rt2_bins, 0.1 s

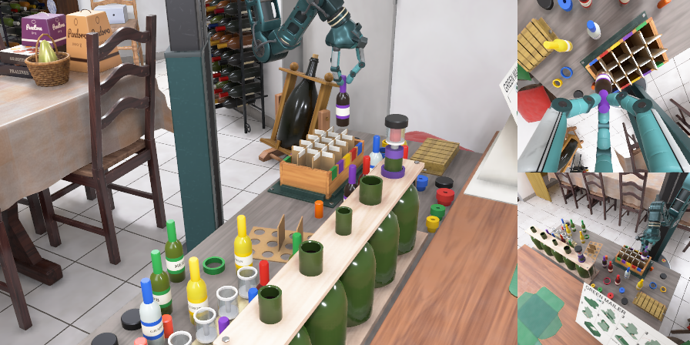R 337 -222 274, 0 1 -100, -100 8 0, 11, tips 0 -14 152, 12 7 152, -12 7 152. Base. Camera 180 -1754 751, -5 89 -44, 100 4 -4

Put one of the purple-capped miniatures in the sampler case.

0 123 110 130 128 129 119 234 128 128 128 128 128 128 128 128 128 128 128 128
